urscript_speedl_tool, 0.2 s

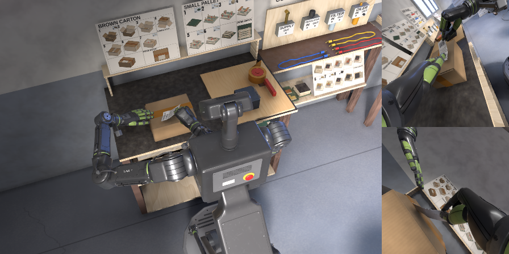R -149 1302 1169, -37 48 79, -52 -82 25, 0, tips 16 40 124, 17 51 125, 7 45 63, -10 42 56, -22 42 51. L -350 1351 1113, 19 97 14, -80 24 -56, 28, tips 56 -104 74, 27 -141 100, 4 -154 102, -18 -145 97, -40 -124 85. Base. Camera 1481, -4 77 63, 100 6 0

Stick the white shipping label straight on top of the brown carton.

speedl(in_tool([-0.046, -0.055, 0.034, -0.15, 0.35, 0.25]), a=5) # right
rq_move(255) # right
set_thumb([-0.005, 0.001, -0.002]) # right
set_index([0.000, 0.000, 0.000]) # right
set_middle([0.000, 0.000, 0.000]) # right
set_ring([0.000, 0.000, 0.000]) # right
set_little([0.000, 0.000, 0.000]) # right
speedl(in_tool([0.001, -0.002, -0.001, 0.00, 0.00, 0.00]), a=5) # left
rq_move(178) # left
set_thumb([0.000, 0.000, 0.000]) # left
set_index([0.000, 0.000, 0.000]) # left
set_middle([0.000, 0.000, 0.000]) # left
set_ring([0.000, 0.000, 0.000]) # left
set_little([0.000, 0.000, 0.000]) # left
set_base([0.000, 0.000, 0.00])
